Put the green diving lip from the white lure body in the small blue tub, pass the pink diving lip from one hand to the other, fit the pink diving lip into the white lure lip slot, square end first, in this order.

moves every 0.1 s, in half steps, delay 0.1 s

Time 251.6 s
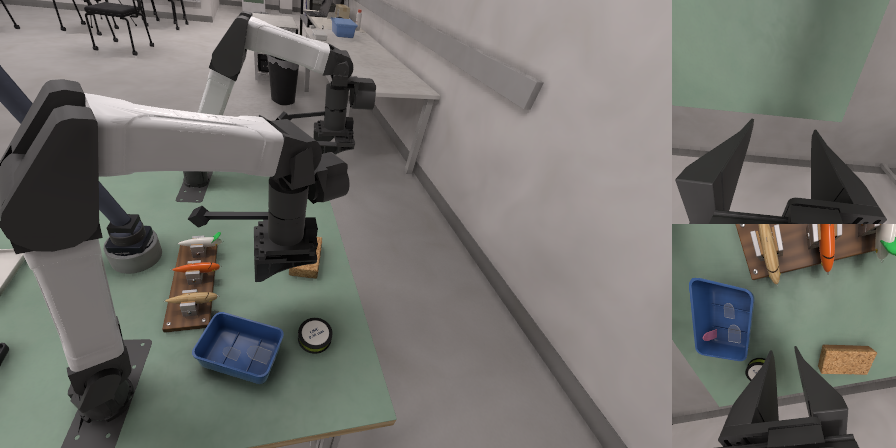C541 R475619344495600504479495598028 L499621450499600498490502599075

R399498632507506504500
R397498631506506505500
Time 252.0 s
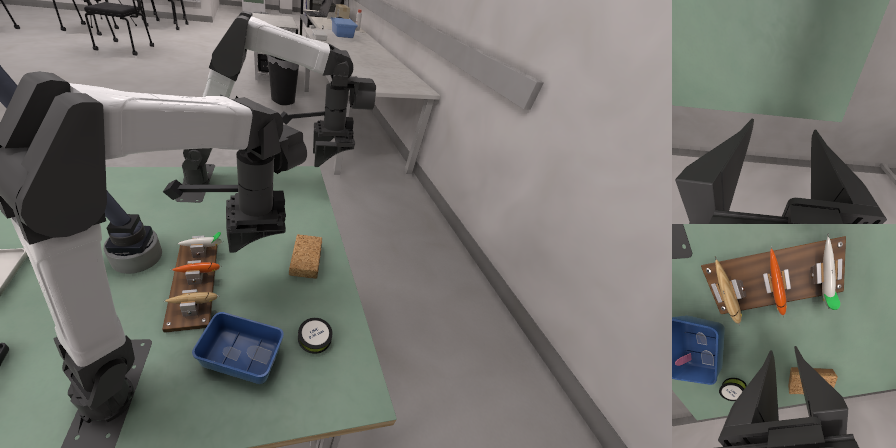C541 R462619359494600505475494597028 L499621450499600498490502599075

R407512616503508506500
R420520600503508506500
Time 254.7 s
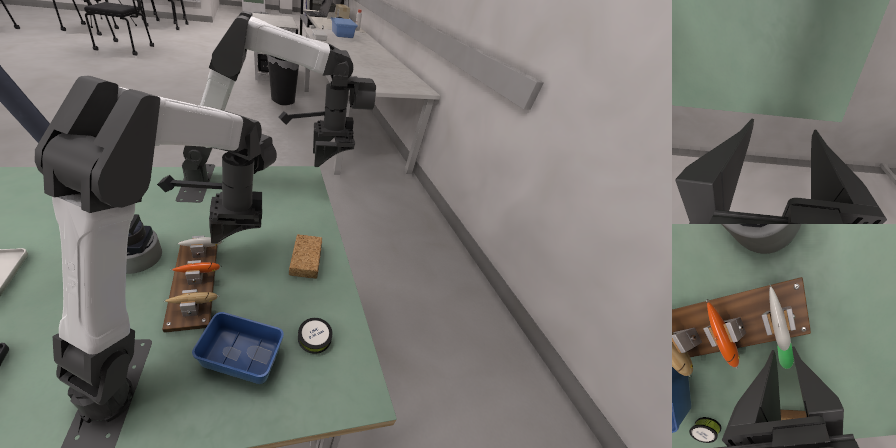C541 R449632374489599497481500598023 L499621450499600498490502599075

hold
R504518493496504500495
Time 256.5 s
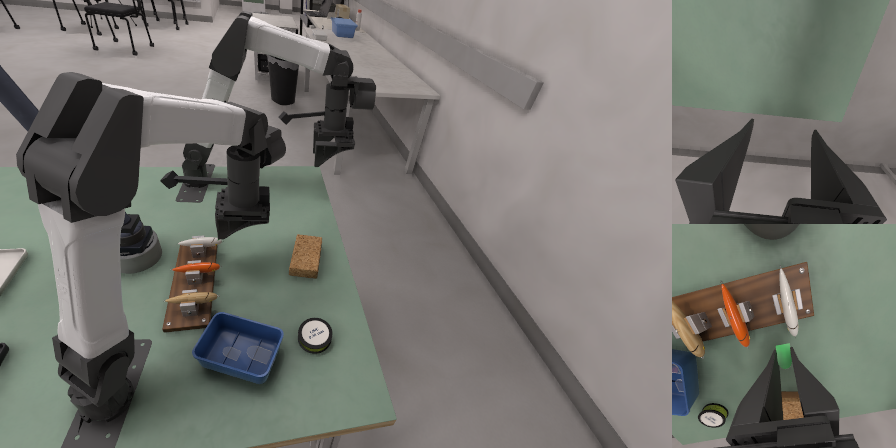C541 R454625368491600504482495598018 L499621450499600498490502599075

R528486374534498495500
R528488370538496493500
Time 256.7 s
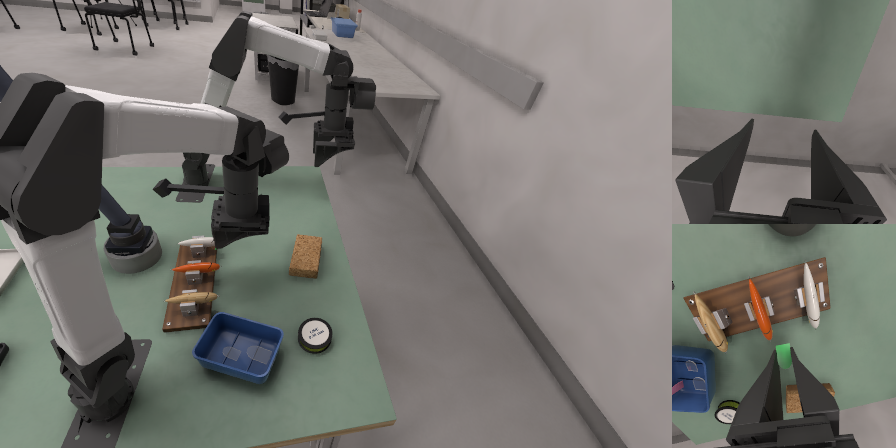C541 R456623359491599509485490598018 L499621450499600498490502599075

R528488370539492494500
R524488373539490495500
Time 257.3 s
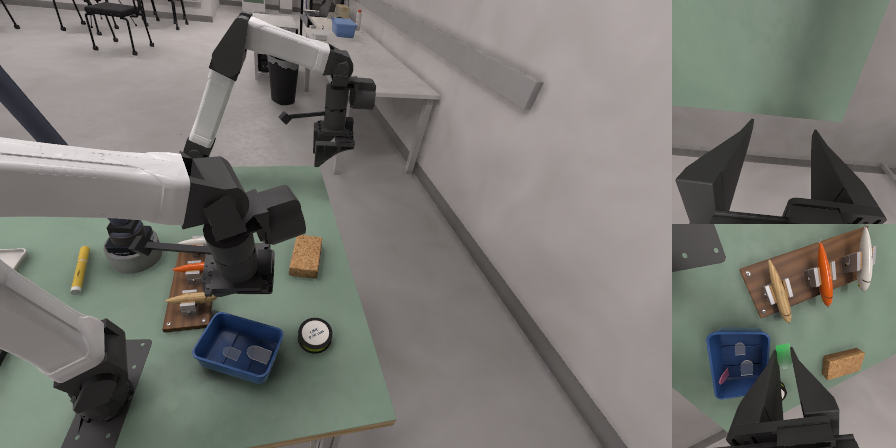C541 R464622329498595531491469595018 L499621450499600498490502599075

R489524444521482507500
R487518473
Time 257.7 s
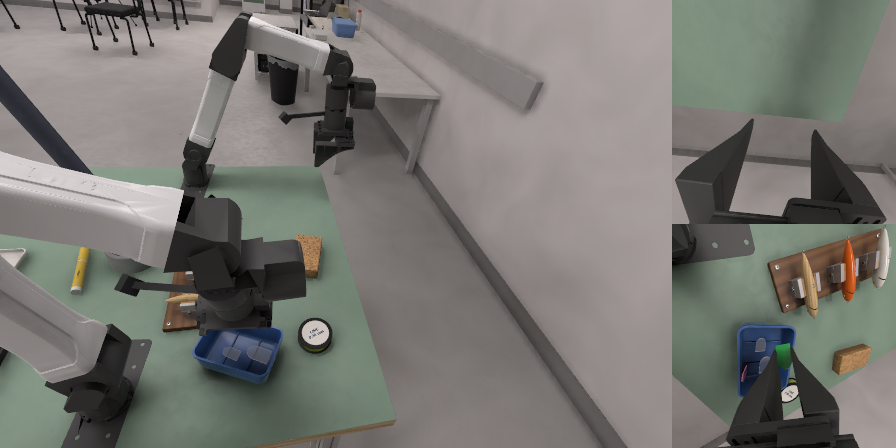C541 R465624320496593538487462592018 L499621450499600498490502599075

hold
R495516502504496505500
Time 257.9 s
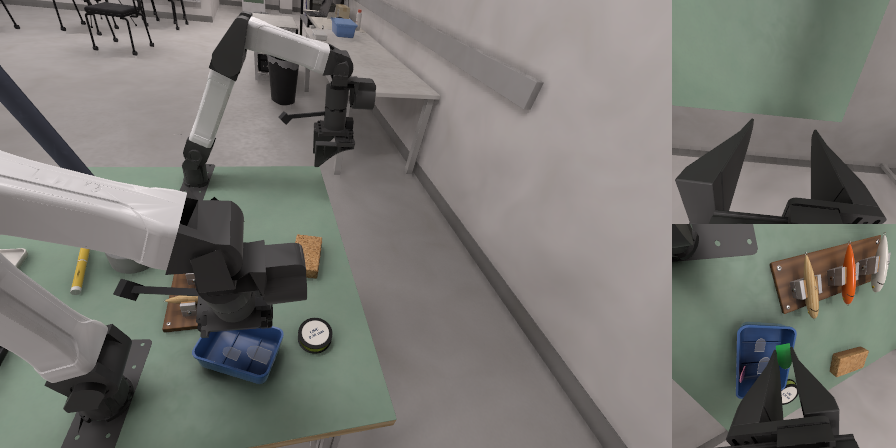C541 R465625320495592539485461591018 L499621450499600498490502599075

R499530502504498502500
R503550504504498502500
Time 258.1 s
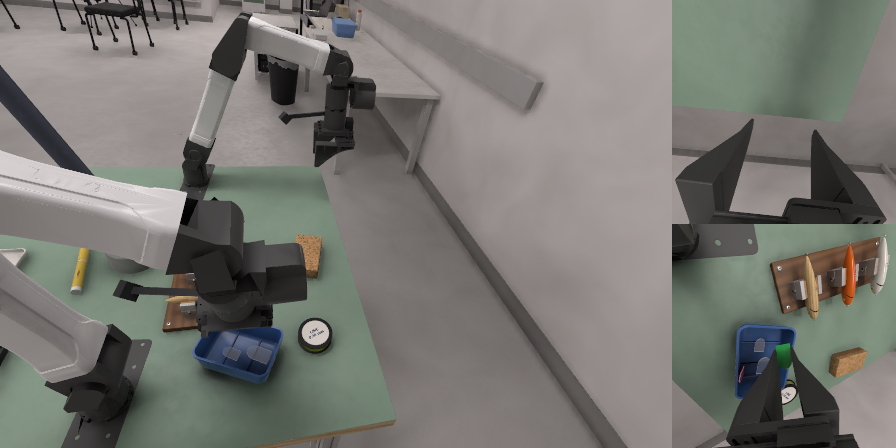C541 R465625320495592539484461591018 L499621450499600498490502599075

R506566505505496498500
R510574507
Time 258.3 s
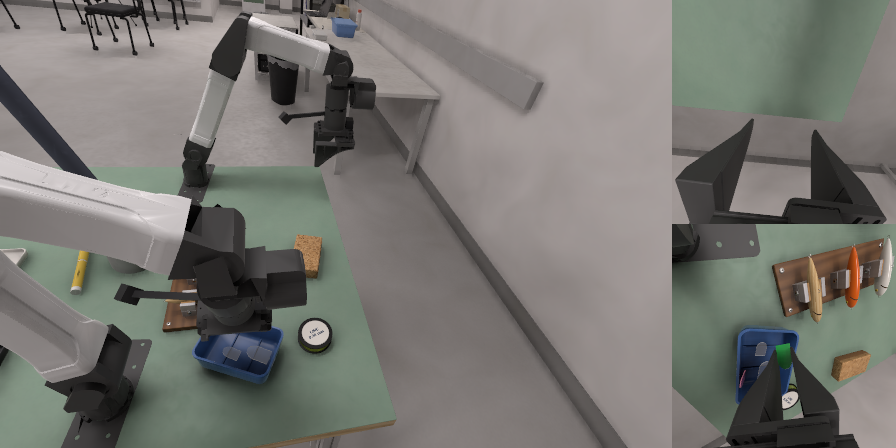C541 R464628320494592539485461591018 L499621450499600498490502599075

R514574507505494494500
R516566508506496492500
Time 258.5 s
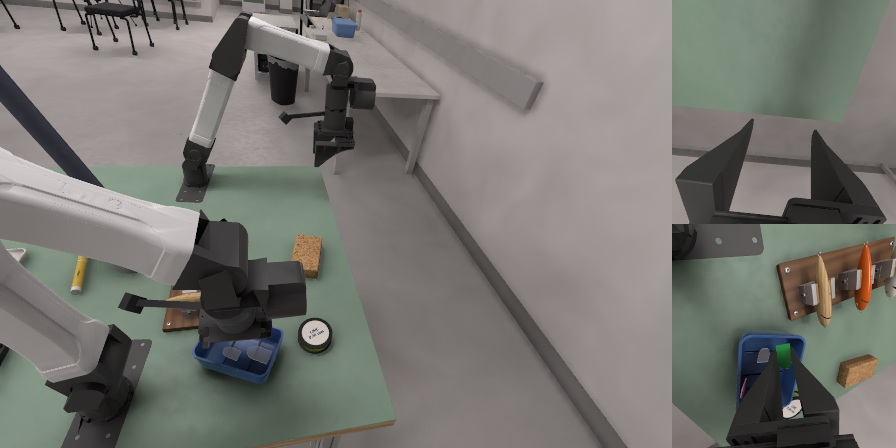C541 R464633320493592539484460591018 L499621450499600498490502599075

R517556507
R514542507
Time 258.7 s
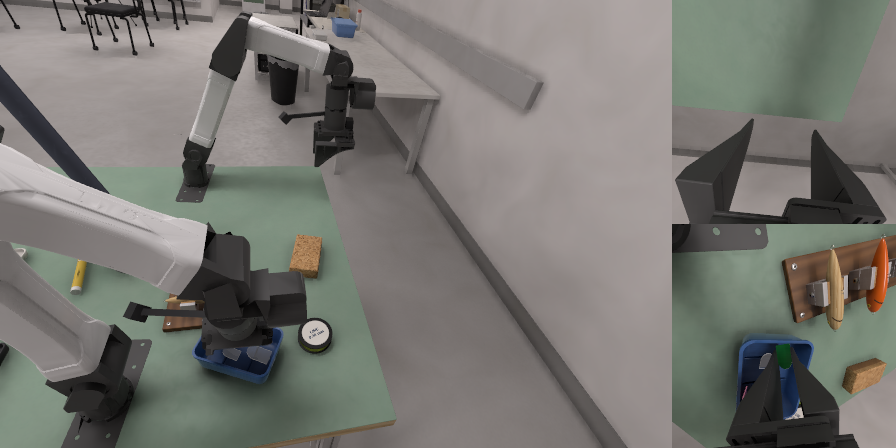C541 R464637320493592539484460590018 L499621450499600498490502599075

R510532507
hold
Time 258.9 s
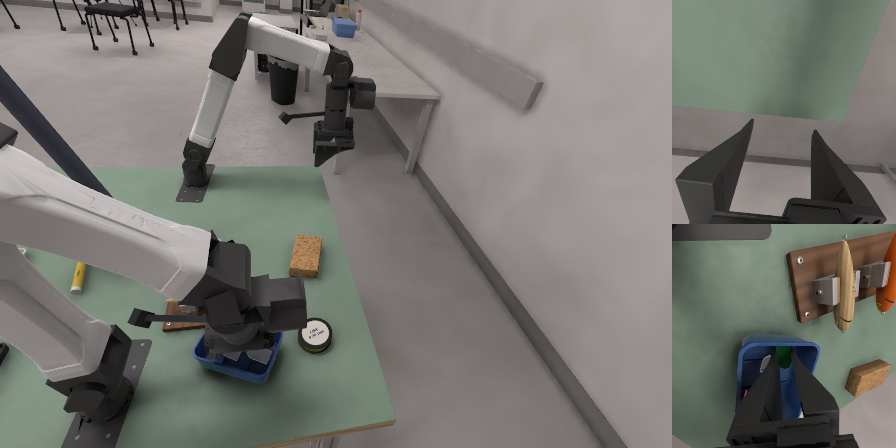C541 R465640320494592539483460590018 L499621450499600498490502599075

R503514506504498497510
R502510505504498500507
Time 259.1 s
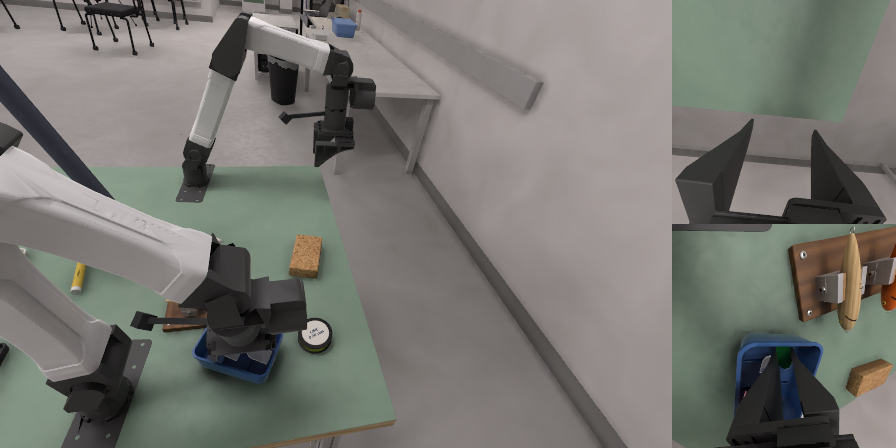C541 R466641321495592540482460590018 L499621450499600498490502599075

R500508504504498500500
hold
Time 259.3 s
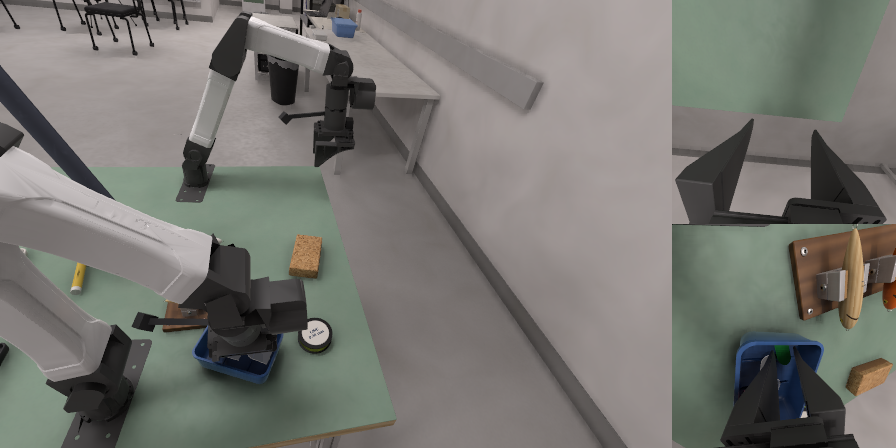C541 R466641321496592540482460590025 L499621450499600498490502599075

hold
R495506504
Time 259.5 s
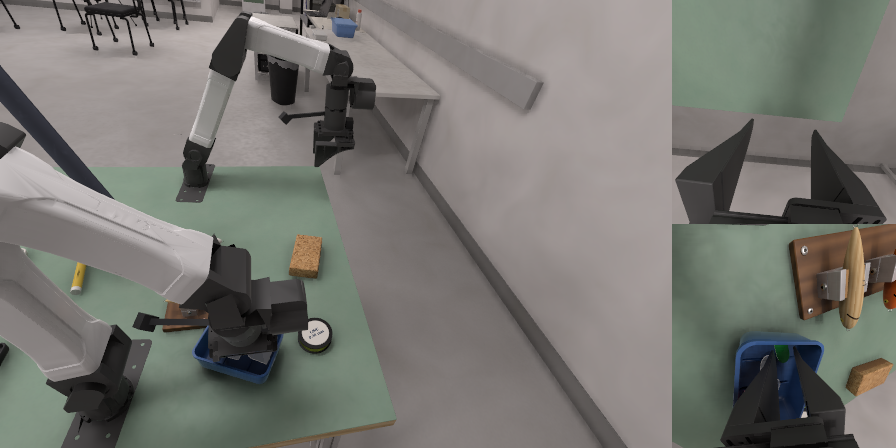C541 R467641321496592540482460590025 L499621450499600498490502599075

hold
hold
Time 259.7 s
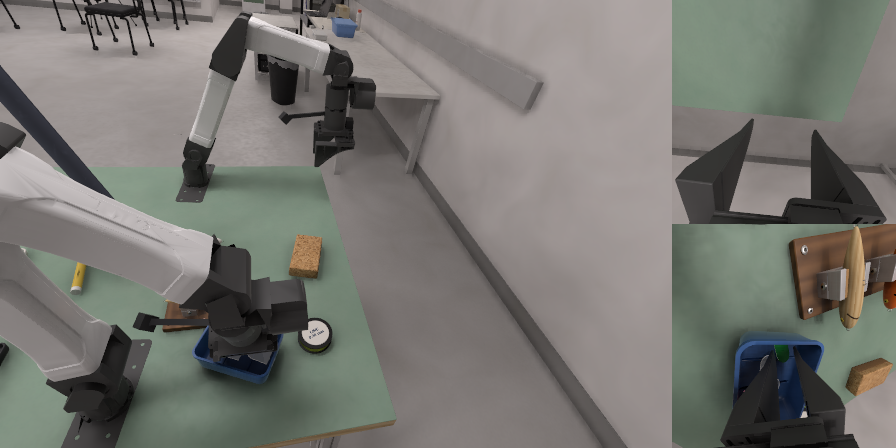C541 R467641321496592540482460590025 L499621450499600498490502599075

hold
hold
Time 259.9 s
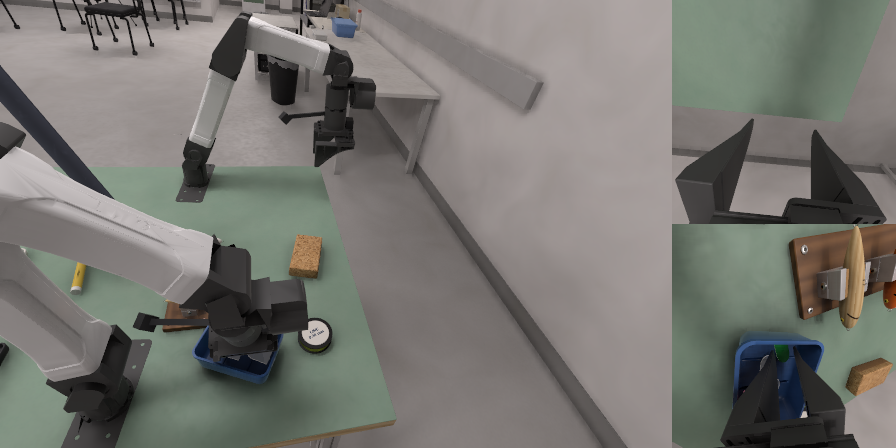C541 R467641321496592540482460590025 L499621450499600498490502599075

hold
R494506503
hold
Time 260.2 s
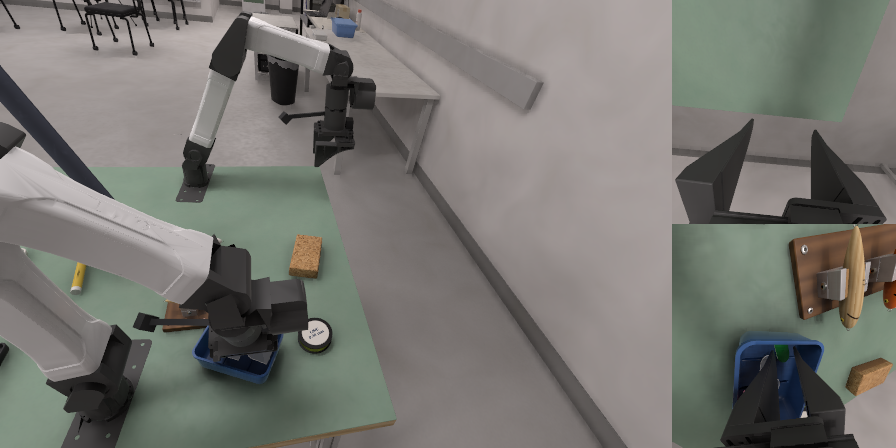C541 R467641321496592540482460590025 L499621450499600498490502599075

hold
hold
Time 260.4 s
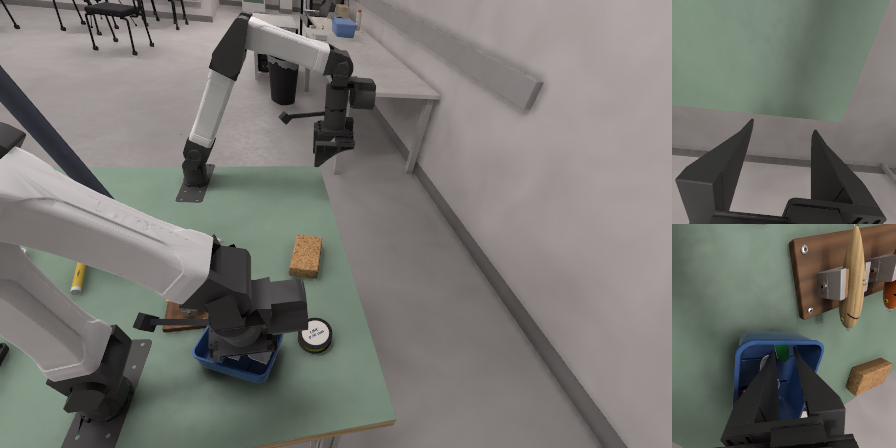C541 R467641321496592540482460590025 L499621450499600498490502599075

hold
R503490499502498496500
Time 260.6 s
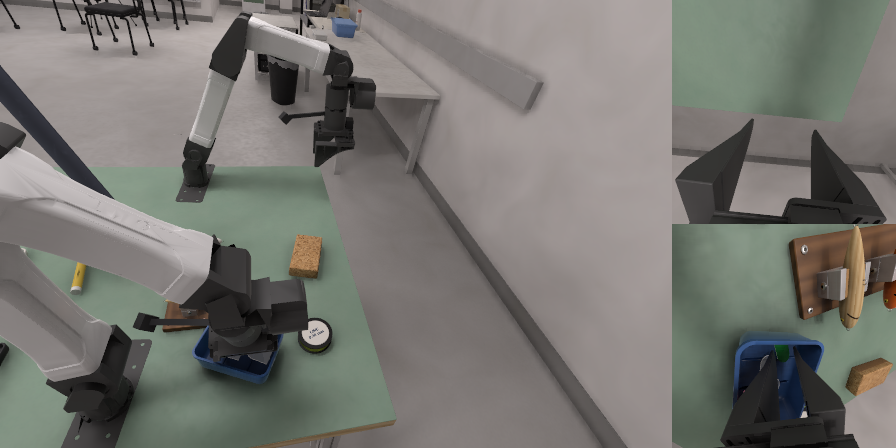C541 R467641321496592540482460590025 L499621450499600498490502599075

R510472494501500494500
R511452492502500492500
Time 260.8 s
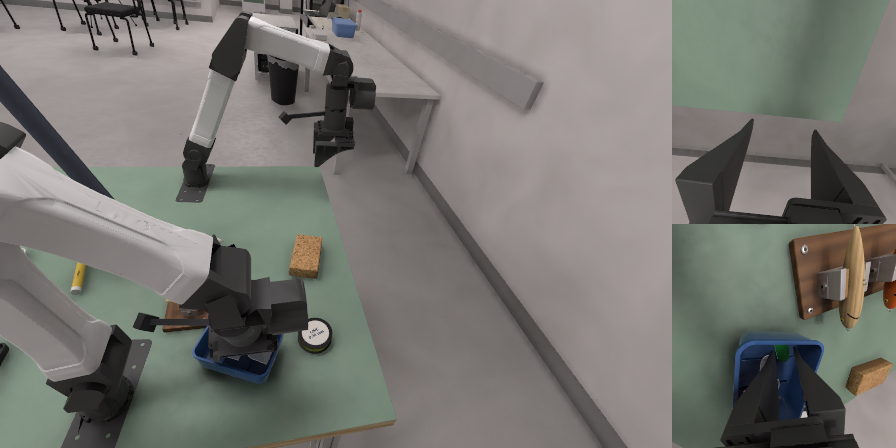C541 R467641321496592540482460590025 L499621450499600498490502599075

R512434490
R511418492498494490500
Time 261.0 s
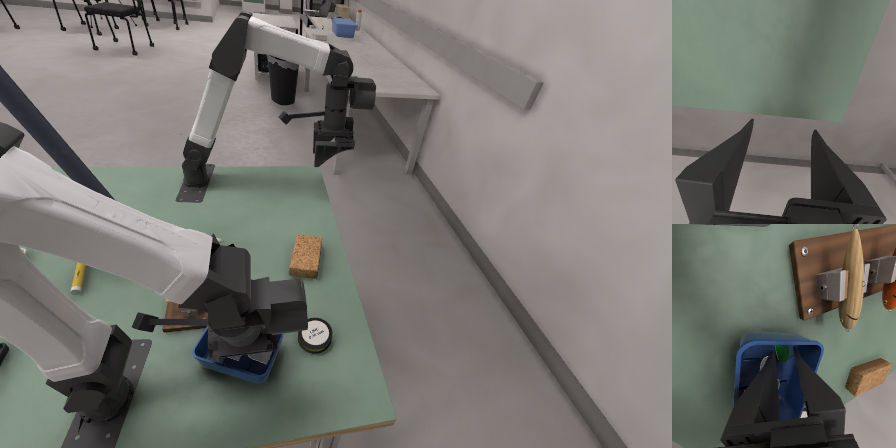C541 R466641320496592540482460590025 L499621450499600498490502599075

R505418494495486493500
R498436490488476501500
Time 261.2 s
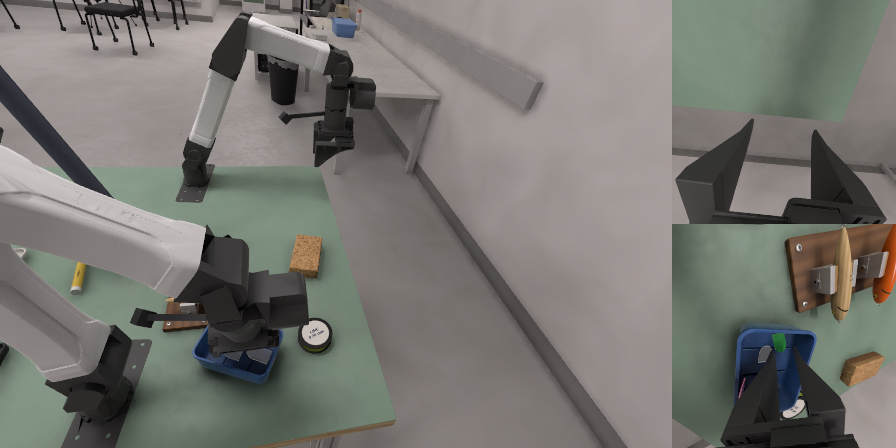C541 R468636320500591540481460590025 L499621450499600498490502599075

R497460485481464506500
R499478481475454505500
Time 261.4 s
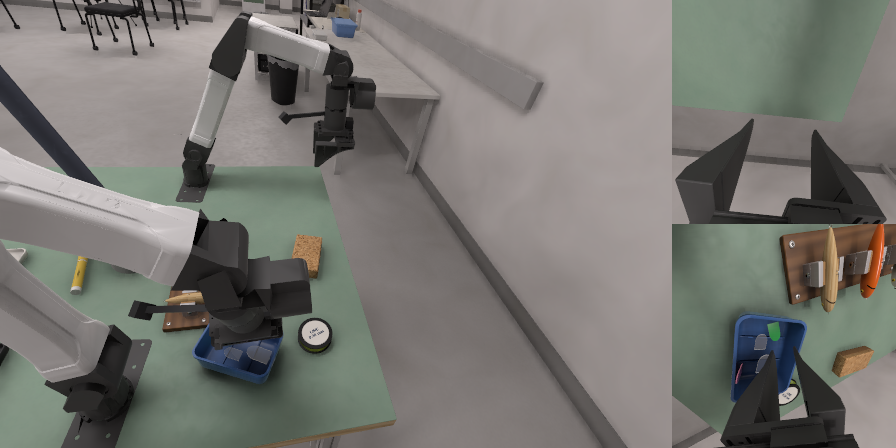C541 R470630320501592540477461589025 L499621450499600498490502599075

R503494477472448506500
R509498475470444500500
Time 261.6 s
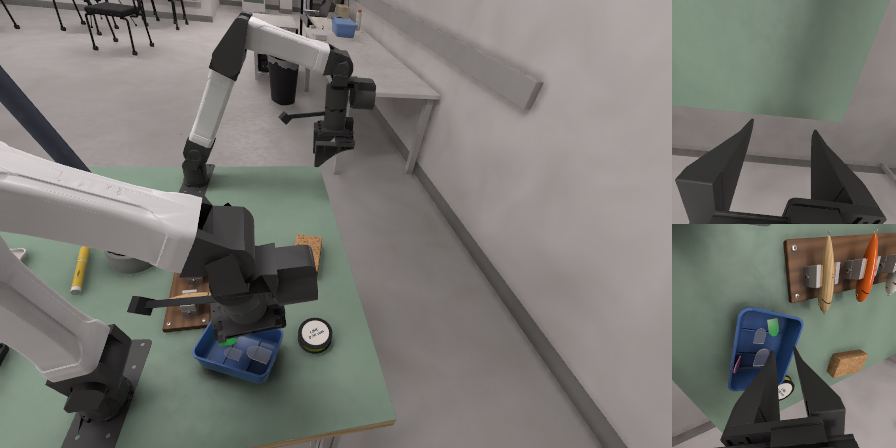C541 R470628320495594535468465588025 L499621450499600498490502599075

R516496474471442496500
R522494475471440494500
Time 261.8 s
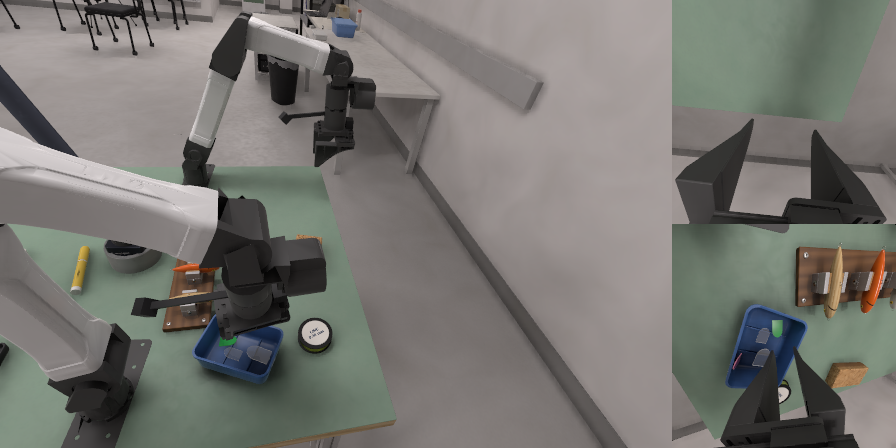C541 R470628319491595531461469586025 L499621450499600498490502599075

R525494475472440492500
R526494473472440492500
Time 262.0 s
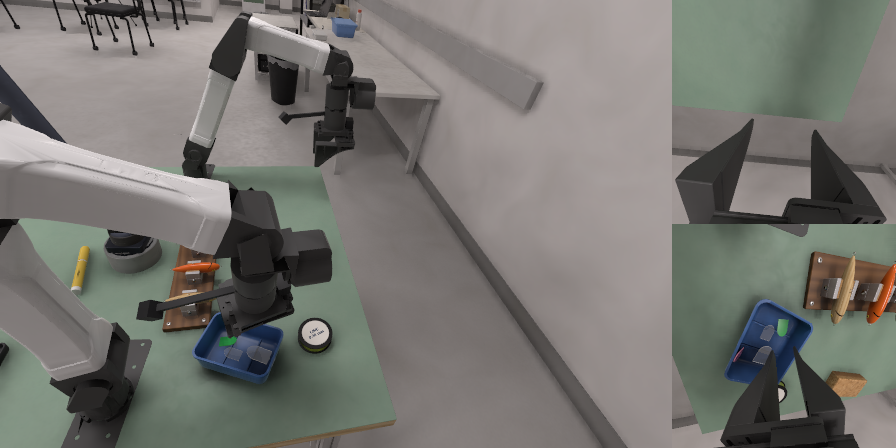C541 R471628318489596524450474582025 L499621450499600498490502599075

R526494473472440492500
R525492475472440492500
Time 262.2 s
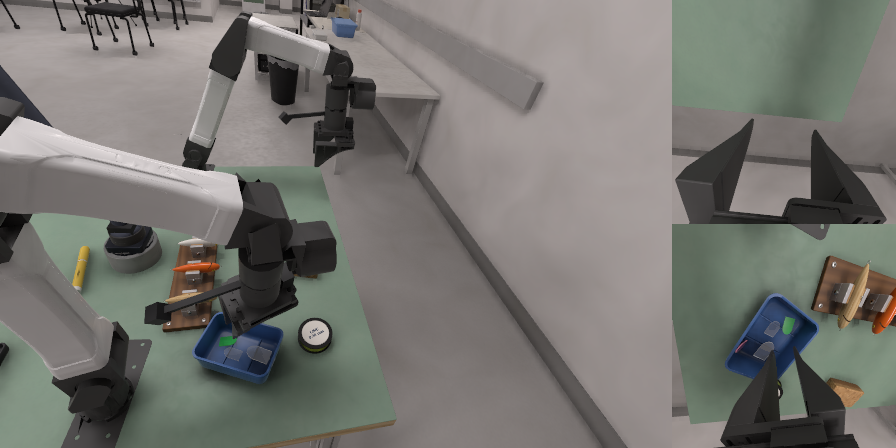C541 R472628317488598517439479577025 L499621450499600498490502599075

R526492475472438492500
R528492476472438492500
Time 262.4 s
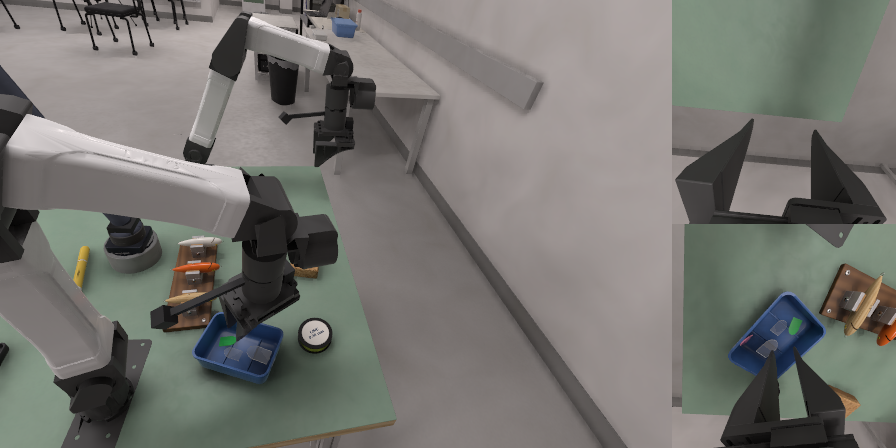C541 R474628316488599511430484569025 L499621450499600498490502599075

R531492476472438492500
R533492476471438494500
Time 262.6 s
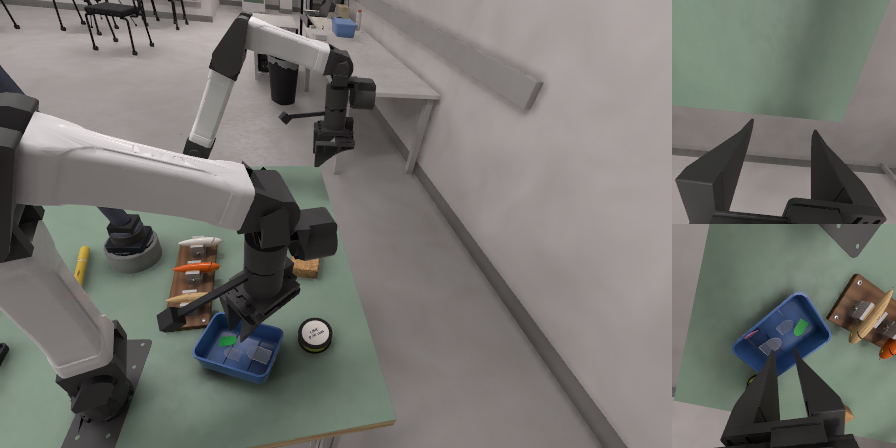C541 R475627315489599502419490558025 L499621450499600498490502599075

R533492476471438494500
R532498478471440494500
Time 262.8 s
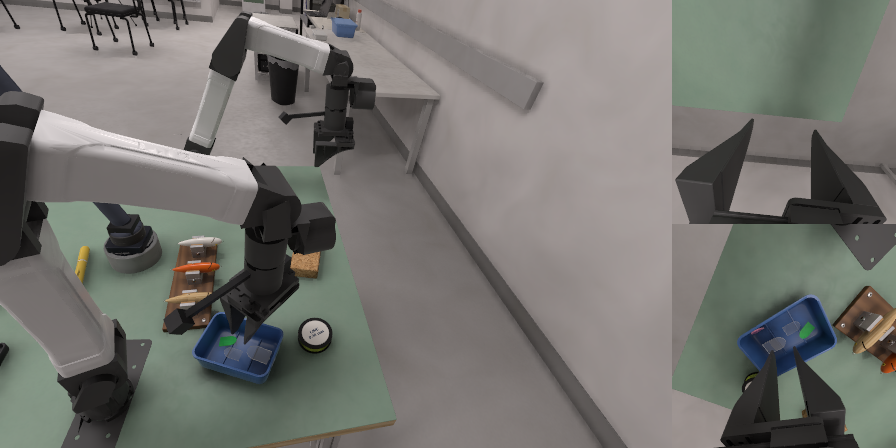C541 R476627314490599497414493550025 L499621450499600498490502599075

R528506476471440494500
R527512478474446493500
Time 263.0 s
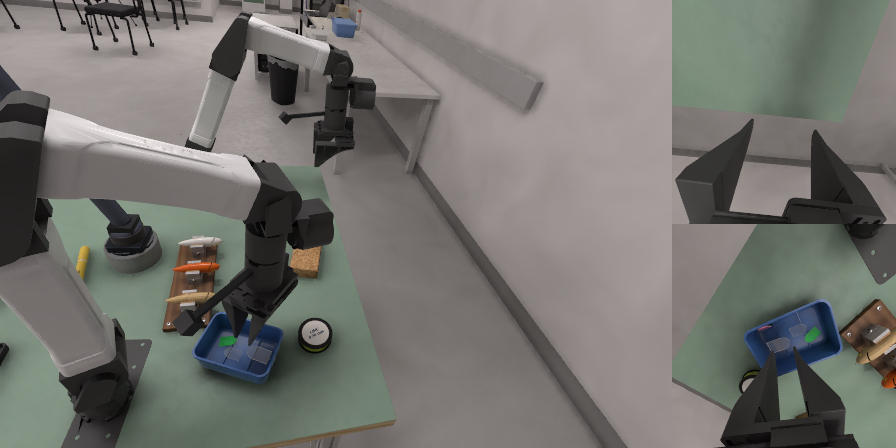C541 R478627312493599489407497536025 L499621450499600498490502599075

R524520476478454495500
R518528474
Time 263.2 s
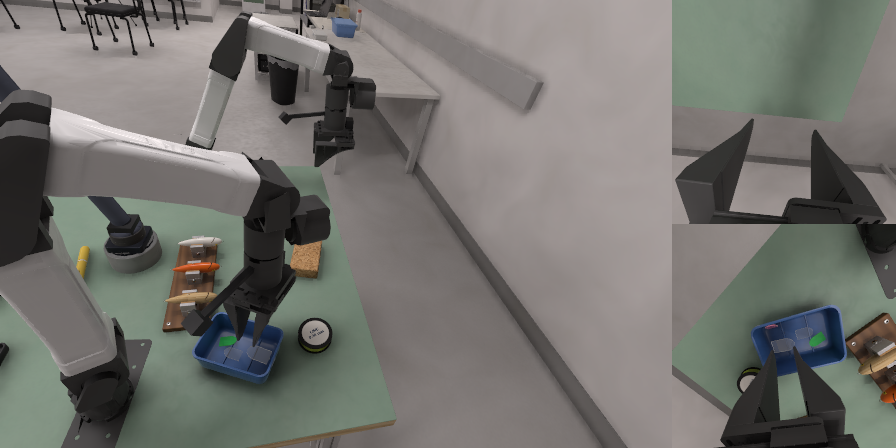C541 R480627312496599485404500528025 L499621450499600498490502599075

R517528473
R514524478490488497500
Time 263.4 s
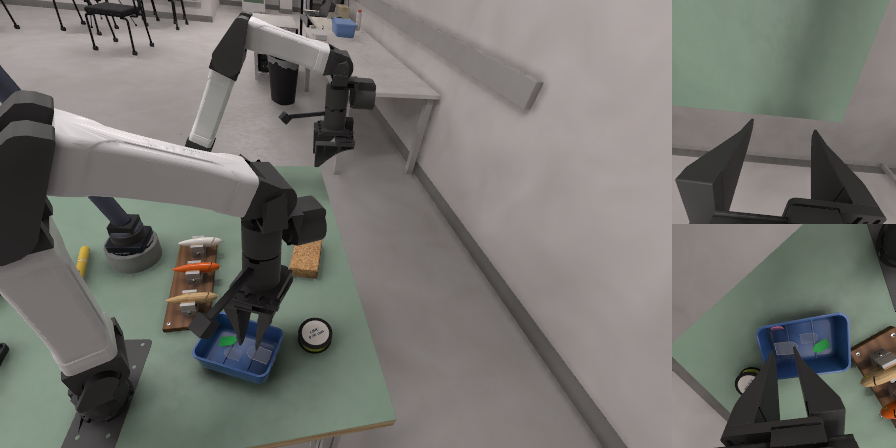C541 R480628310498598481402502519025 L499621450499600498490502599075

R512518486
R508512489494496499500
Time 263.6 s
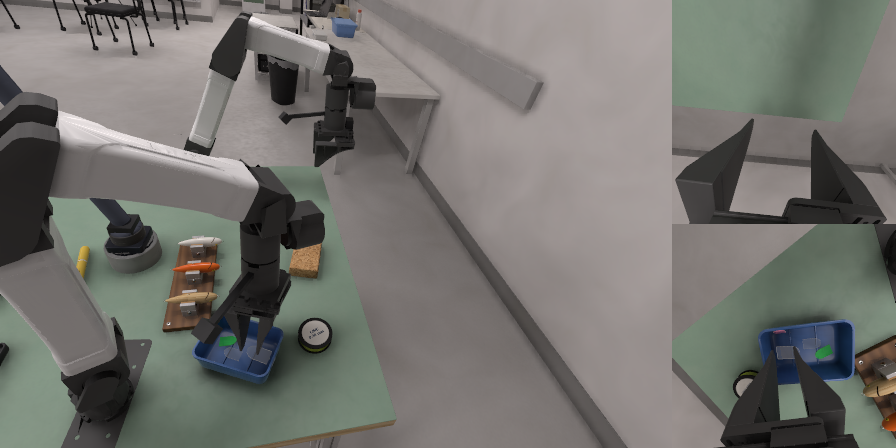C541 R481630309499598479401502516025 L499621450499600498490502599075

R507510490
hold
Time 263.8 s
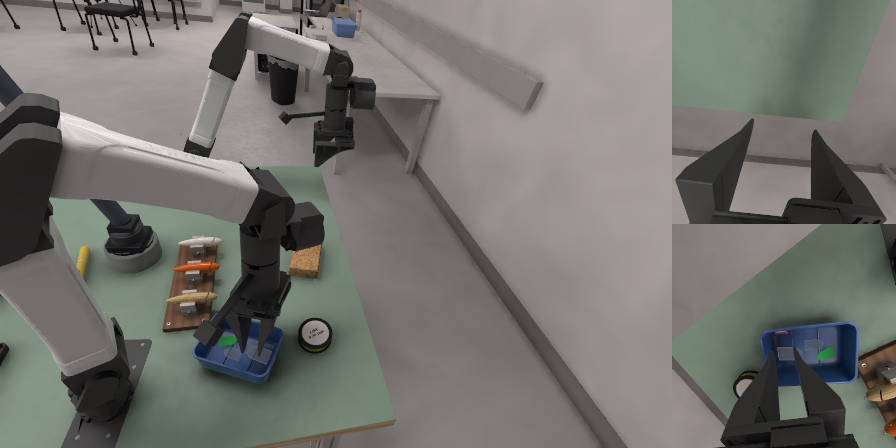C541 R482630309500598479401503515025 L499621450499600498490502599075

hold
R502514492496500503500
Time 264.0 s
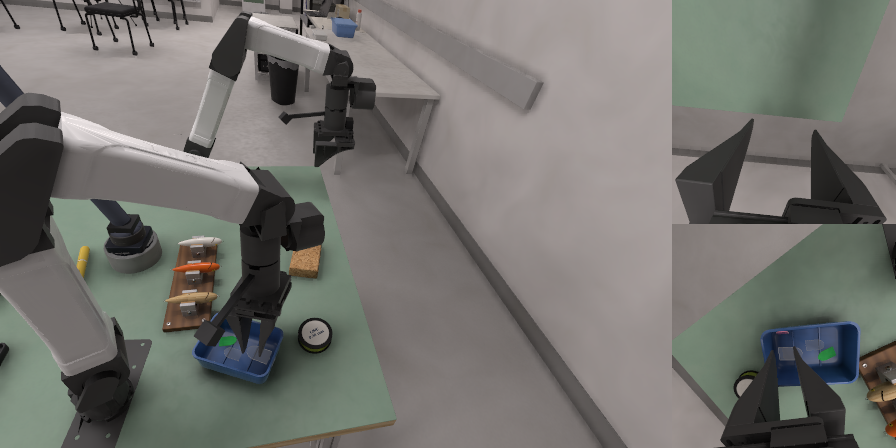C541 R482630309500598478401503515025 L499621450499600498490502599075

R499520493498500504500
R497532492501500507500
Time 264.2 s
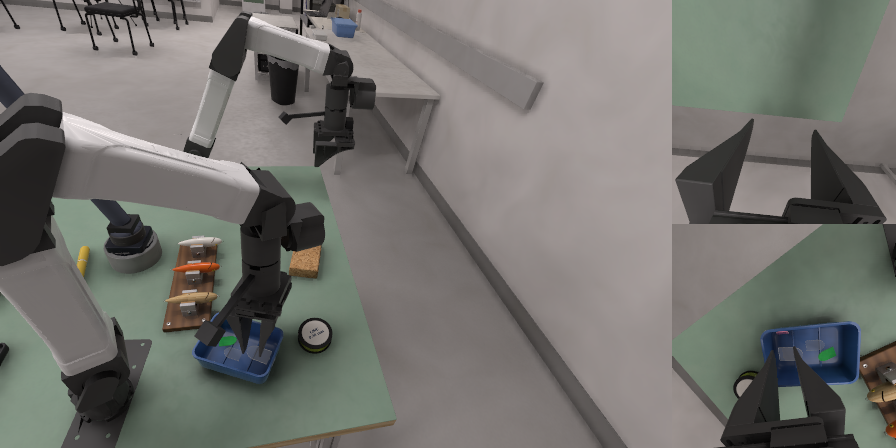C541 R482631309500598478401503515025 L499621450499600498490502599075

R496542491503502508500
R497552489
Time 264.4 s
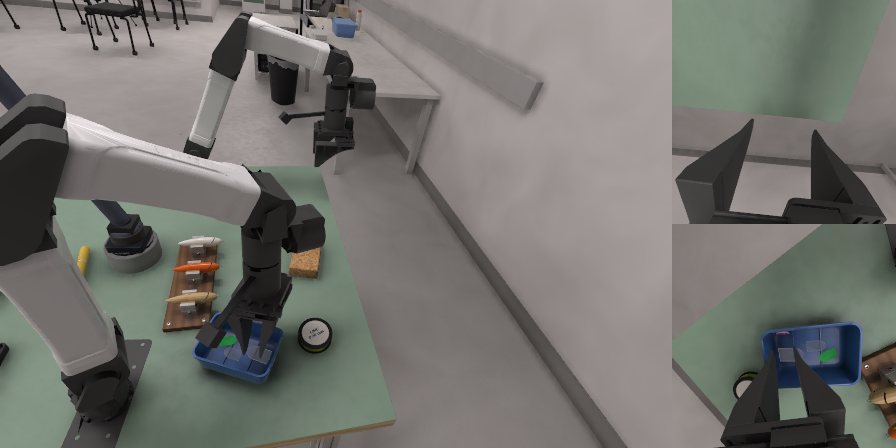C541 R482632308499598478401503515025 L499621450499600498490502599075

R497556492503502508500
R501552494
